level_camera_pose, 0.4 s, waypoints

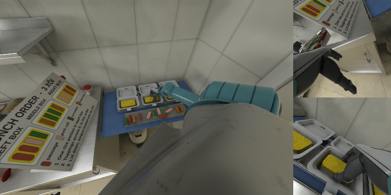R 40 588 495, -25 97 -6, -23 0 97, 31, tips 15 13 125, 15 72 126, 6 45 63. L -342 587 -87, 0 100 0, 74 0 -67, 96, tips 15 12 123, 21 -106 124, 4 -106 125. Base. Head -48 49. Camera 628, 0 76 65, 100 0 0
R510647374475597494477500597031t500500500i500500500m500500500 L415647228500600500574500433096t500500500i500500500m500500500 B500500500 E500500

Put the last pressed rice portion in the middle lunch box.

R510648374475597495477500597016t500506500i500494499
